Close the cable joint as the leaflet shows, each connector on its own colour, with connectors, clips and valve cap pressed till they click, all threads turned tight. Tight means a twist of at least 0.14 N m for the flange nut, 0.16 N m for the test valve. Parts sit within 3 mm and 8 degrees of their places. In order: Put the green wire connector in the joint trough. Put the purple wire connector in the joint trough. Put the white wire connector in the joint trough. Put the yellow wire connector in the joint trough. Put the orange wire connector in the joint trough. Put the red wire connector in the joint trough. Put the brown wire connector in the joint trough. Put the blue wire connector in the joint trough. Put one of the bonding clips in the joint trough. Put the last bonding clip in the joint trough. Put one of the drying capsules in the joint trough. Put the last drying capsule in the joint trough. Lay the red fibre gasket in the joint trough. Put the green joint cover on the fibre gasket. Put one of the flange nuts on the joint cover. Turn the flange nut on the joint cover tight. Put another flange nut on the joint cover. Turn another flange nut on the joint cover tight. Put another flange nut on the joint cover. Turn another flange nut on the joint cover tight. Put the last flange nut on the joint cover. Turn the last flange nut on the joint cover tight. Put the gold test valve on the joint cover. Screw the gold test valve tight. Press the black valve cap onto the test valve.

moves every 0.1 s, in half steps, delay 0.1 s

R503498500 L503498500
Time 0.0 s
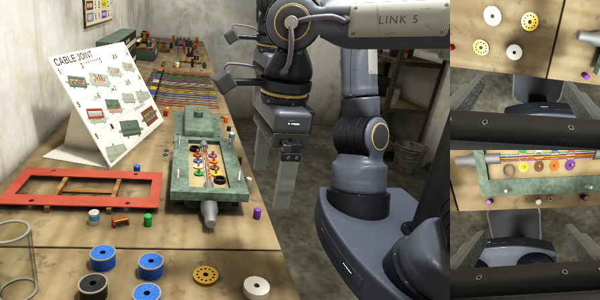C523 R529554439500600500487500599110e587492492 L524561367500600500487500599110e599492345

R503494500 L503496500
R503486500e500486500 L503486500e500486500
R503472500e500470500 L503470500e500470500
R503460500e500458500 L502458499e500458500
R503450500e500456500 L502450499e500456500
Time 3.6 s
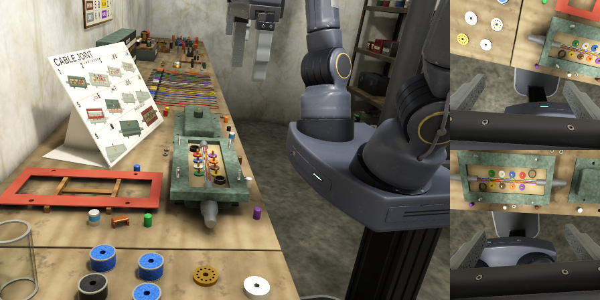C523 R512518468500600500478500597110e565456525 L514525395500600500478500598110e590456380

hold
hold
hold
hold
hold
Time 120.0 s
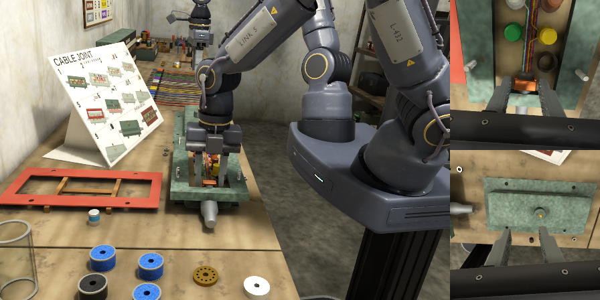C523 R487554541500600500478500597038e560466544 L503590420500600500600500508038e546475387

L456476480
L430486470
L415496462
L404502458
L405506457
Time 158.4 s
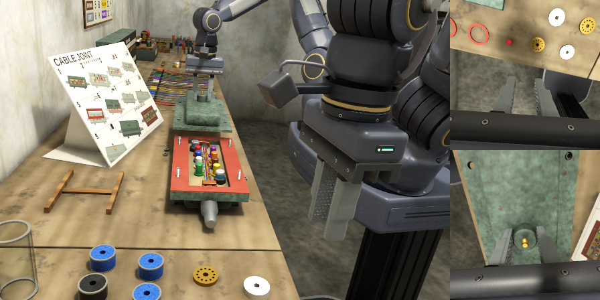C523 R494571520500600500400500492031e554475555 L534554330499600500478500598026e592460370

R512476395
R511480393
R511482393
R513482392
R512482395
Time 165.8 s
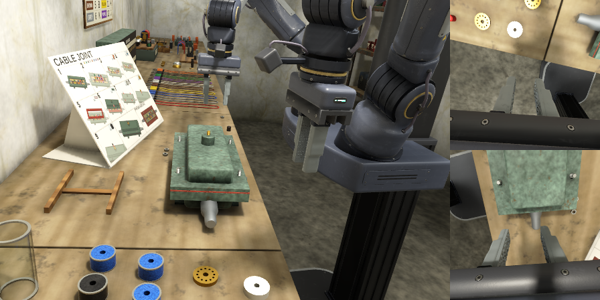C523 R504565493500600500400500491042e521482563 L537554373499600500478500597026e595460410

B497491500
hold
hold
hold
hold
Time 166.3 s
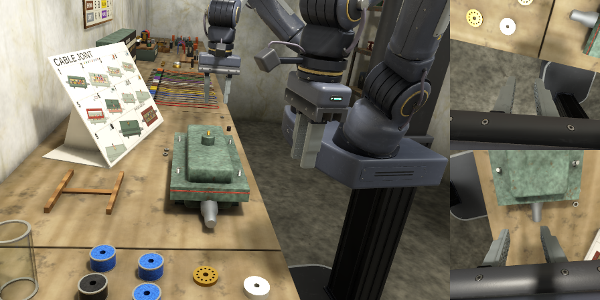C523 R504565496500600500400500491042e521482569 L538554376499600500478500597026e595460416

R504492517500498500500
R505488533500494500481
R508496562500488500500
R510510589500482500500
R512520606500480500500
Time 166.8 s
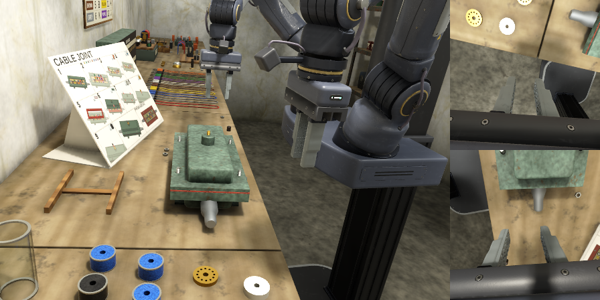C523 R505565506500600500401500485038e525480574 L538554376499600500478500598026e596460416

R511526612500478500500e557492575
R512532613500478500500e560496573
R512534613500478500500e563496564
R513534610500478500500
R513534610500478500500
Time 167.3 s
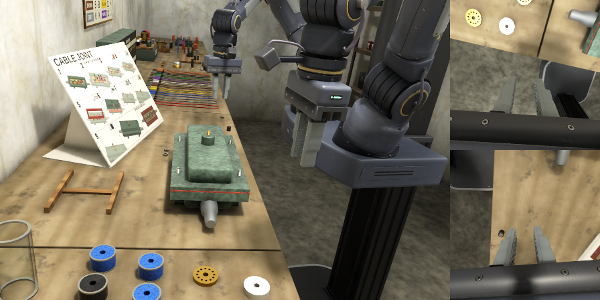C523 R507573534500600500406500466023e541478593 L538554376499600500478500598026e596460416

R513536610500478500500
R514538612500478500500
R511538609500480500500e550508536
R513538610503480500500e545514538
R513542607503478500500
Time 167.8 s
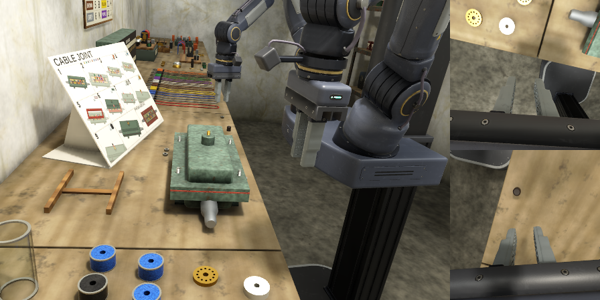C523 R510583563500600499414500449023e557477604 L538554376499600500478500598026e595460416

R513546605501478502500
R510550592500482500500
R508548574500486500500
R508544549500490500500
R504532526501494502500
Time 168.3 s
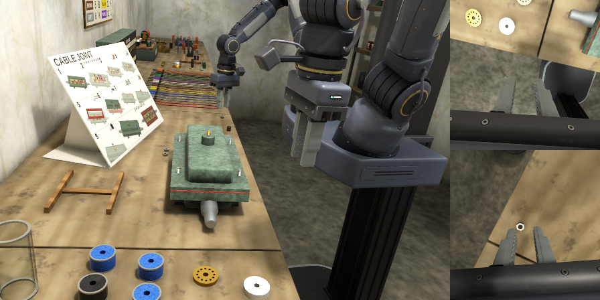C523 R512595587500600499424500435023e564484613 L538554376499600500478500598026e595460416

R502518509
hold
hold
hold
hold
hold
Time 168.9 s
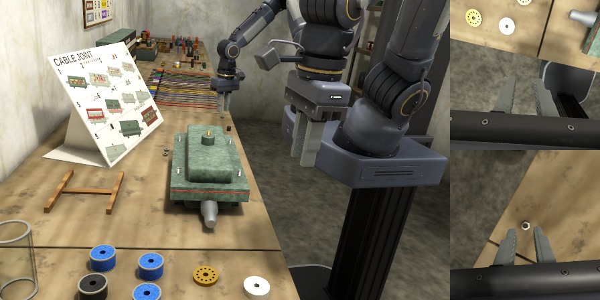C523 R512599589500600500425500434023e564487615 L538554376499600500478500598026e595460416

hold
R502498499
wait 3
R506508498
R507516496500502500500
R505520496
R502520499
R502518499e493520511
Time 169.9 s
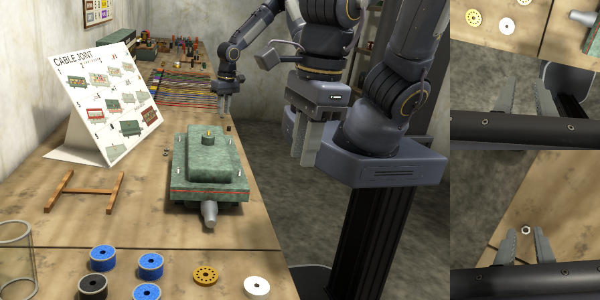C523 R513601588500600500424500435023e562488616 L538554376499600500478500598026e595460416

R503512500
R503506500
hold
hold
R500498500500500500484
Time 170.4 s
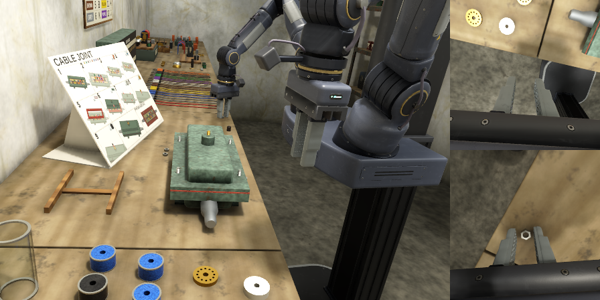C523 R513605588500600500424500435023e561491617 L538554376499600500478500598026e595460416

hold
R503498500
hold
hold
hold
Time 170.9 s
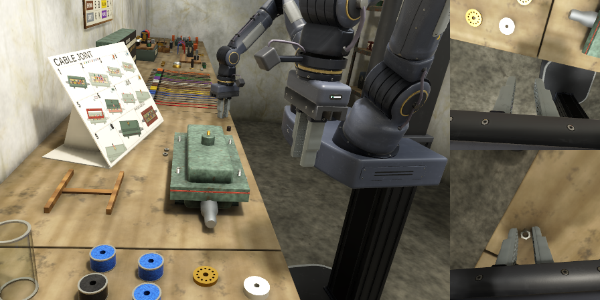C523 R513604588500600500424500435013e561491617 L538554376499600500478500598026e595460416

hold
R502498499500500500495
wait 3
R503484497500496500500
R502468487500492500500
R503458461500478500500
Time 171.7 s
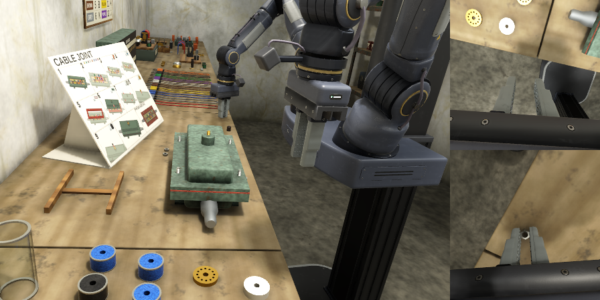C523 R513603588500600500425500434012e561491617 L538554376499600500478500598026e595460416

R504456431500460500500
R504458410500448500500 L502500499
R505460395500440500500e464494483
R506464393500436500500e456504485
R506466390500436500500e445510482
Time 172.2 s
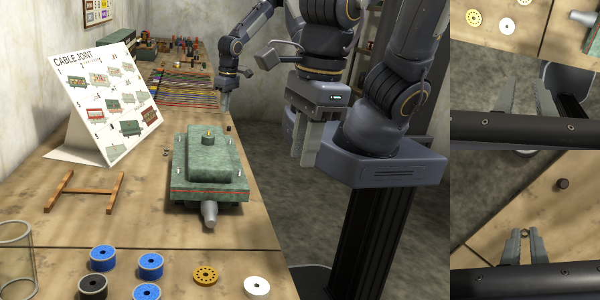C523 R514593569500600500454500411012e557485611 L538554376499600500478500598026e595460416

R506470390499436498500e435514477
R504472391497436500500e428520472
R504472388497434500500e419524464
R506472390500436500500e414526452
R504472391500436500500e414526442
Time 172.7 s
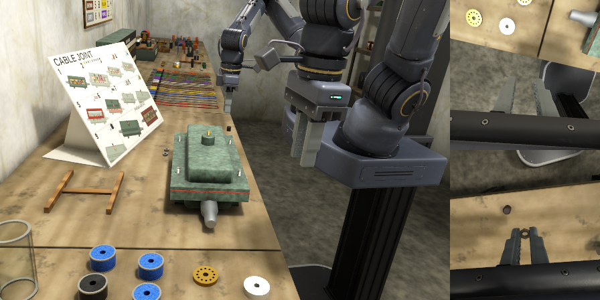C523 R515585540500600500512500401012e540489604 L538554376499600500478500598026e595460416

R504474388500434500500e415528431
R504476388500436500500e420528421
R506476387499434498500e426528413
R506478390497436500500e436526410
R506480390498436501500e442528402
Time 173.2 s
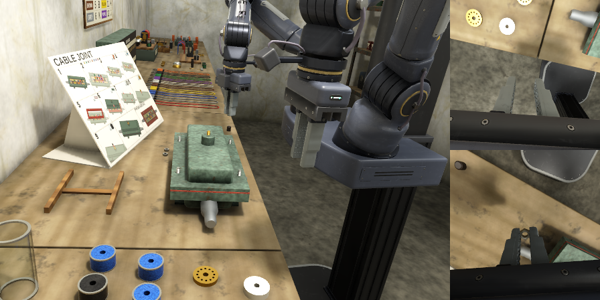C523 R515578510501600501566500425012e518496585 L538554376499600500478500598026e596460416

R504484388498434501500
R504486391500436500500
R505496404500444500500
R505504422498454501500
R504516455497472500500
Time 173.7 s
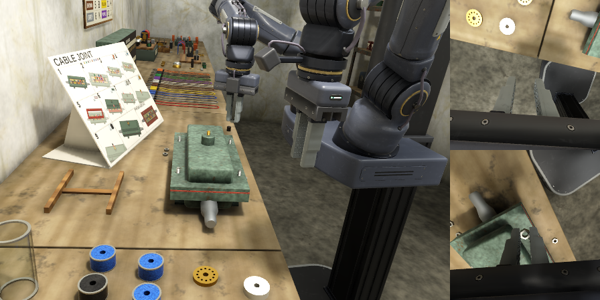C523 R516575482500600501596500473012e506503558 L538554376499600500478500598026e596460416

R502522480497488500500e489526481
hold
R501504502
hold
hold
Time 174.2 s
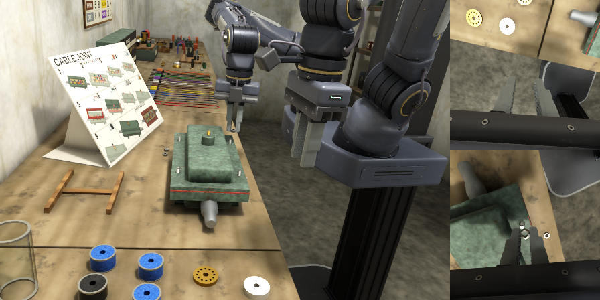C523 R517578475500600500599500486012e504507552 L538554376499600500478500598026e596460416

hold
hold
R501498504
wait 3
R498508501500492500500
R497518500500484500500
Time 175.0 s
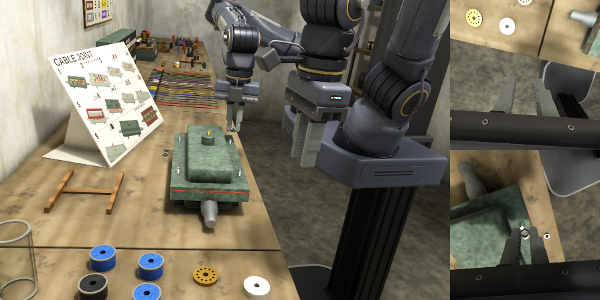C523 R517578476500600500599500486012e504507552 L538554376499600500478500598026e596460416

R496522501500482500500
R496522501500486500500
R498516501
R501510502498498501500
R501508502
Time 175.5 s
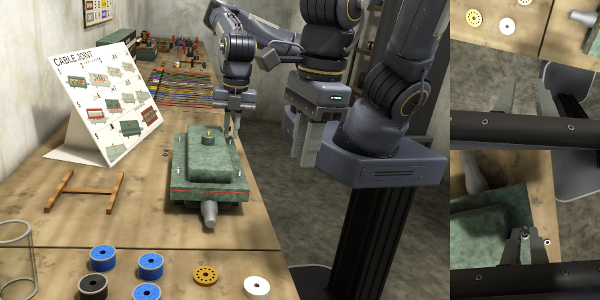C523 R515584475500600500600500497012e503510551 L538554376499600500478500598026e596460416

R501508502
R501508502
R501508502
hold
hold
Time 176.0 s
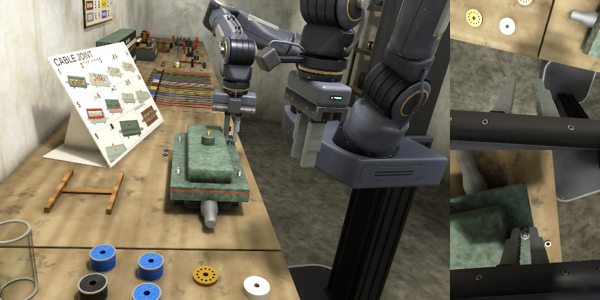C523 R515585475500600500600500497012e503511551 L538554376499600500478500598026e596460416

R503502503500548500500e502496496
R503502503500596500500
R503502503502618499500e506482492
R503502503502620499507
R503502503500620500500
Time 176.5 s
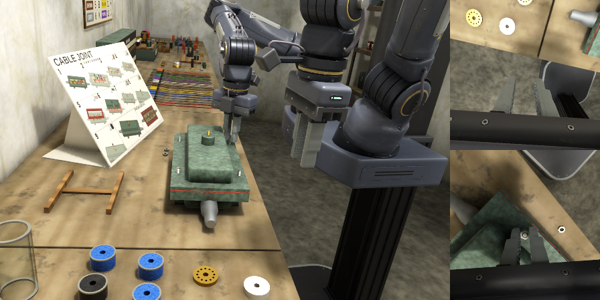C523 R515586475500600500578500437012e504508551 L538554376499600500478500598026e595460416

R501502502501620502500e509476492
R501502502500620503500
R501502502498622504500
R501502502497620505500e514470488
R501502502497620505500
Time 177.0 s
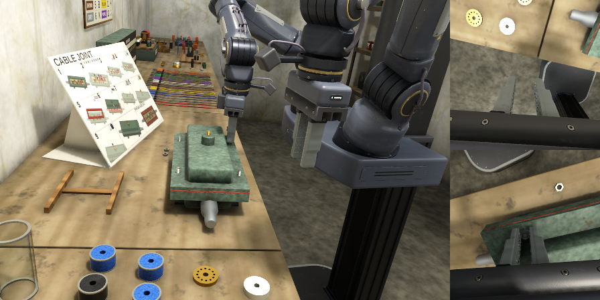C523 R515586475498600500481499402012e507501548 L538554376499600500478500598026e595460416

R501502502494618505500e515472487
R501502502492620507500
R501502502492618507500
R501502502491622505500e520470483
R501502502488620505500
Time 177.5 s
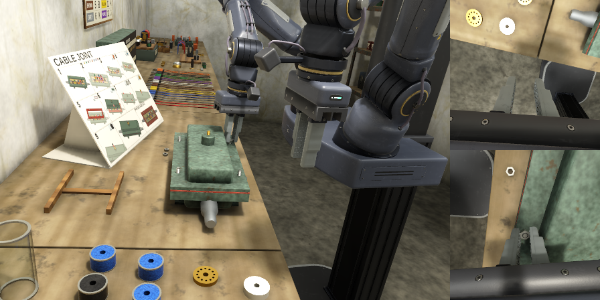C523 R515586475492600500405492470012e512492545 L538554376499600500478500598026e595460416

R501502502487620506500e520472486
R501502502487618506500
R501502502485620505500
R501502502484618503500e521476482
R501502502483618502500
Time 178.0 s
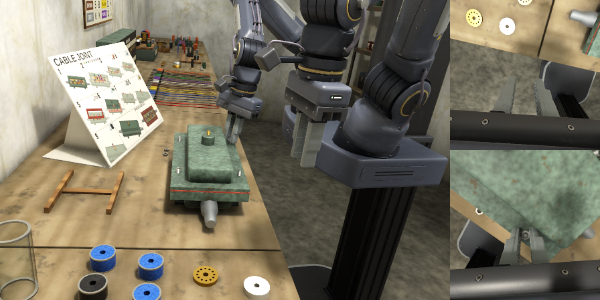C523 R515586475487599499430491571012e518484540 L538554376499600500478500598026e595460416

R501502502483618499500
R501502502483620499500e521480485
R501502502483616499500
R501500502483620499500
R501500502483618499500e524480482
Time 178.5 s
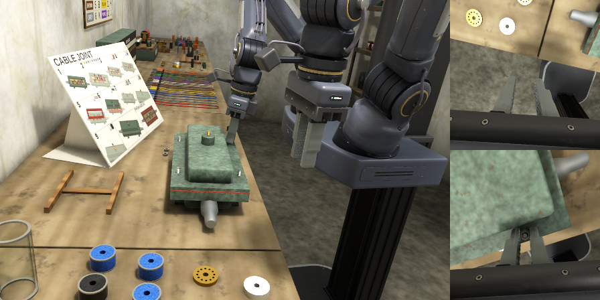C523 R515586475486599499529505596012e523478536 L538554376499600500478500598026e595460416

R503500503482618500500
R503500503483620502500e526480481
R503500503484610500510e536476469
R501500502490572501505e535478470
R502500499496526501500
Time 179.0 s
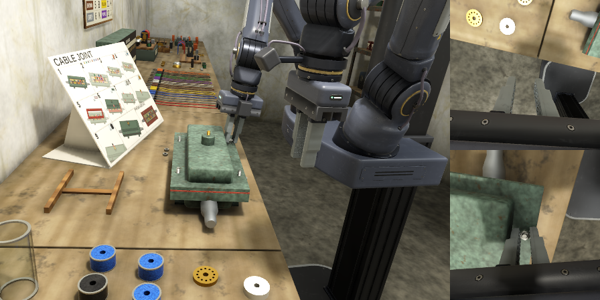C523 R515586475486599499596513524013e531473530 L538554376499600500478500598026e595460416

hold
hold
hold
hold
hold
R503490500503478500500e513492497
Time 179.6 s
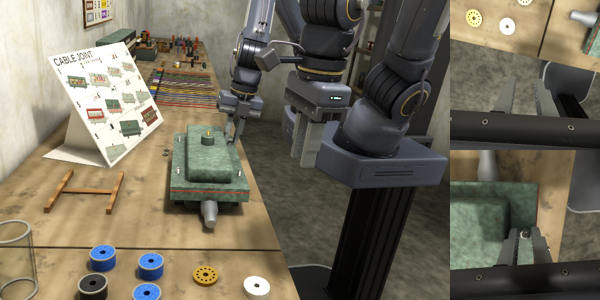C523 R515586475486599499597514519018e533471528 L538554376499600500478500598026e595460416

R506484498506450500500e511492501
R507484502511418501500
R505492509514394501500
R502498509517382501500
R501498504517380501500
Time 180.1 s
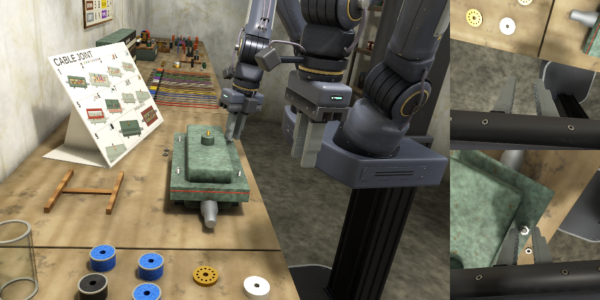C523 R516584475486599499573511568018e533471531 L538554376499600500478500598026e595460416

R501498502517378501500e467524523
R501500502517378501500
R501500502517378501500
R501498502517378501500e472524519
R501498502517380501500
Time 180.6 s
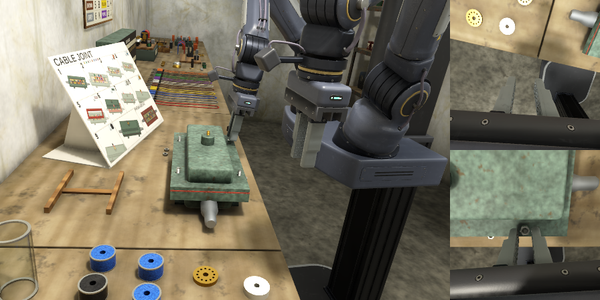C523 R516584475486599499472497596018e526476536 L538554376499600500478500598026e596460416

R503500503517378501500
R503500503517378501500
R503500503517380501500e473526518
R501498502517378501500
R501500502517378501500
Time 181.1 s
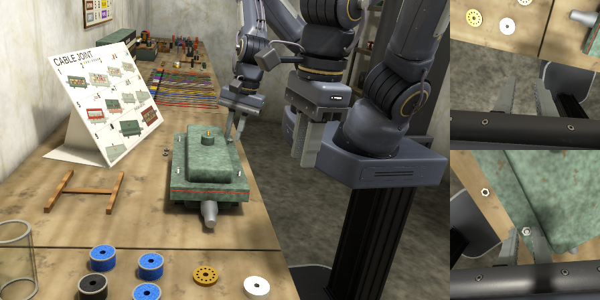C523 R516584475486599499403487518018e519482541 L538554376499600500478500598026e596460416

R501500502517378501500
R501500502517378501500e478528514
R501498502517378501500
R500498503517382501500
R503498503517380501500e484524511
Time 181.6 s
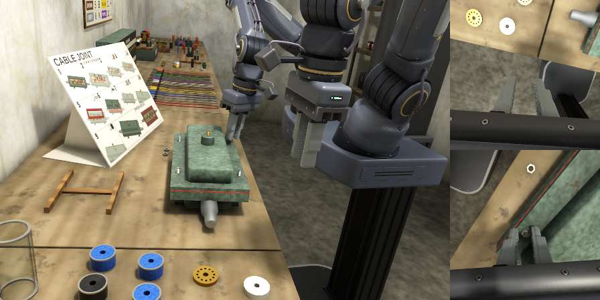C523 R516584475486599499442491419018e514489544 L538554376499600500478500598026e596460416

R503500503516378500500
R503502503516380500500
R501500504515384503500
R502502506513410502500e488518508
R501504504506446500500
